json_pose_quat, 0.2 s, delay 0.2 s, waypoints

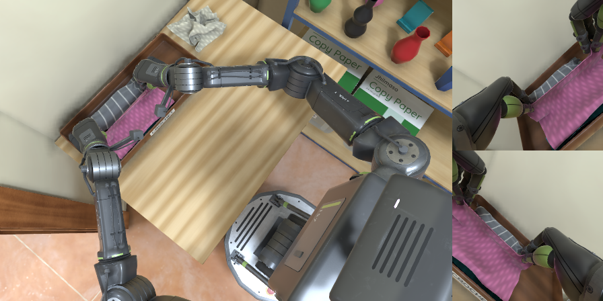R 681 -94 96, 26 4 -97, 95 15 26, 0, tips 14 42 126, 21 54 127, 4 53 126, -13 47 122, -28 49 109. L 692 102 94, 24 -6 -97, -94 25 -25, 0, tips 15 -41 126, 21 -51 126, 5 -49 126, -12 -47 122, -27 -48 110. Base. Camera 253 104 933, 14 -21 -97, -80 -60 1
{"right": {"position": [0.681, -0.094, 0.096], "rotation": [0.086, 0.644, 0.754, 0.100], "gripper": 0.000, "thumb": [0.014, 0.042, 0.126], "index": [0.021, 0.054, 0.127], "middle": [0.004, 0.053, 0.126], "ring": [-0.013, 0.047, 0.122], "little": [-0.028, 0.049, 0.109]}, "left": {"position": [0.692, 0.102, 0.094], "rotation": [0.080, -0.605, 0.786, -0.097], "gripper": 0.000, "thumb": [0.015, -0.041, 0.126], "index": [0.021, -0.051, 0.126], "middle": [0.005, -0.049, 0.126], "ring": [-0.012, -0.047, 0.122], "little": [-0.027, -0.048, 0.110]}, "base": [0.000, 0.000, 0.000]}

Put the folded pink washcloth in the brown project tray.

{"right": {"position": [0.662, -0.094, 0.086], "rotation": [0.079, 0.645, 0.755, 0.092], "thumb": [0.016, 0.063, 0.119], "index": [0.020, 0.041, 0.122], "middle": [0.005, 0.047, 0.124]}, "left": {"position": [0.672, 0.103, 0.084], "rotation": [0.072, -0.606, 0.787, -0.088], "thumb": [0.017, -0.061, 0.119], "index": [0.020, -0.039, 0.121], "middle": [0.005, -0.042, 0.123], "ring": [-0.012, -0.048, 0.122]}}
